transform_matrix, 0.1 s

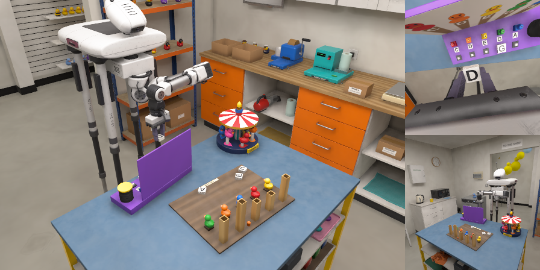R 571 -143 1064, 0 0 -100, 11 -99 0, 33. Base. Camera 1635 -889 1846, -61 60 -52, 70 72 0
matrix: 0.993 0.115 -0.004 0.571 0.115 -0.993 -0.003 -0.143 -0.004 0.002 -1.000 1.064; gripper: 0.033
base: 0.000 0.000 0.000

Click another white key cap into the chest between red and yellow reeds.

matrix: 0.993 0.114 -0.003 0.572 0.114 -0.993 -0.002 -0.143 -0.003 0.002 -1.000 1.021; gripper: 0.022
